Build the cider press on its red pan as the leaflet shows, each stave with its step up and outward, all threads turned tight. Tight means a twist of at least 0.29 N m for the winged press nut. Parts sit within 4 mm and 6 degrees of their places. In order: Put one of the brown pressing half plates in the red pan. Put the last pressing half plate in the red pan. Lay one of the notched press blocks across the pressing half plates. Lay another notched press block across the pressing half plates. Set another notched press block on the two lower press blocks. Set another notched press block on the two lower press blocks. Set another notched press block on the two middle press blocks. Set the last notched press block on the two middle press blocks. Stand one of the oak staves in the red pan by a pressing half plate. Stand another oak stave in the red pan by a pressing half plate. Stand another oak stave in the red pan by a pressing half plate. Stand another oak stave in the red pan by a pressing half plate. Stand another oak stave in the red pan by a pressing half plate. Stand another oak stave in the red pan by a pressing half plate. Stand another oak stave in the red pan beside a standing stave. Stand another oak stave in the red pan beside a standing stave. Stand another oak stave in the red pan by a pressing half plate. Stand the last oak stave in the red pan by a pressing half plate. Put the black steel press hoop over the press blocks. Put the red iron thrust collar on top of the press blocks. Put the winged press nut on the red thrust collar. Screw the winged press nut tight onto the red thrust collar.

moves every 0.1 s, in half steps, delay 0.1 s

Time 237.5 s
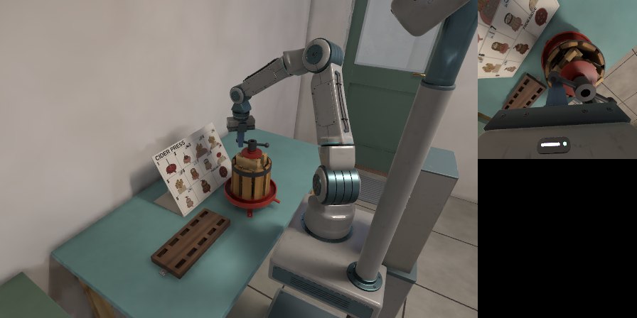C532 R503646519500600500598500522000e563544473

R526500565e516522535
R550500568e526516525
R569502547
R580500513
R583500484
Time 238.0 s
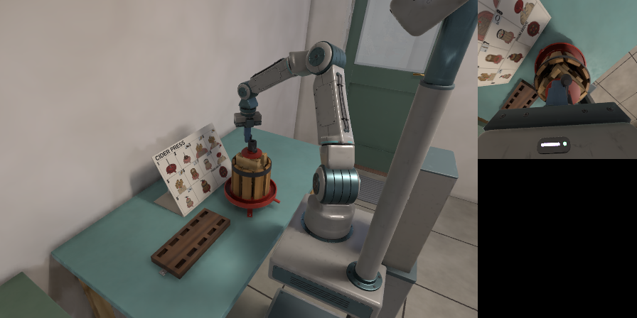C532 R513646531500600500598500522000e569547477

R568500452
R545500430
R513500418
R484500417e494474454
R454500433
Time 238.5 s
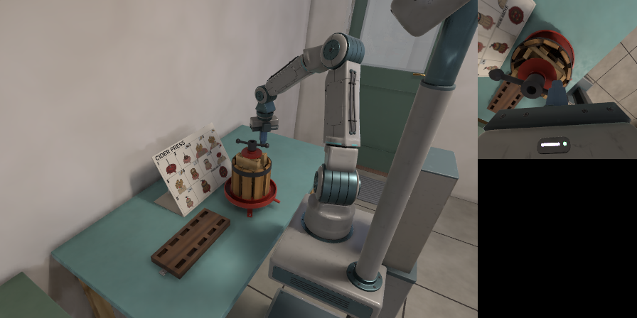C532 R527647518500600501598500522000e574538464

R433502454
R419502485
R416502513
R431502545
R453502569
